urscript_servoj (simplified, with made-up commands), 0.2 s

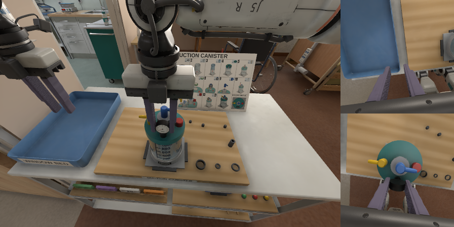R joints 113 8 -91 95 -68 91 -92, 371 34 234, 1 0 -100, -2 -100 0, 38. L joints 123 64 -105 103 107 -101 38, 422 342 245, 1 1 -100, -2 -100 -1, 34. Torso joints 335. Base. Head 3 45. Camera 148 3 507, 71 3 -70, 5 -100 0
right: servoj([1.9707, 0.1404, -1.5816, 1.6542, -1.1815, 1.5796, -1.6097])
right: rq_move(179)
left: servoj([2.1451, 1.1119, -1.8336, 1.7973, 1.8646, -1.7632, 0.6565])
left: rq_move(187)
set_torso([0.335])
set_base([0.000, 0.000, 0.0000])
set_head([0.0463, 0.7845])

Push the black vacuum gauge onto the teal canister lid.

right: servoj([1.9551, 0.1401, -1.5956, 1.6607, -1.1928, 1.5651, -1.6097])
right: rq_move(255)
left: servoj([2.1453, 1.1067, -1.8327, 1.7869, 1.8672, -1.7665, 0.6518])
set_torso([0.333])
set_head([0.0438, 0.7830])
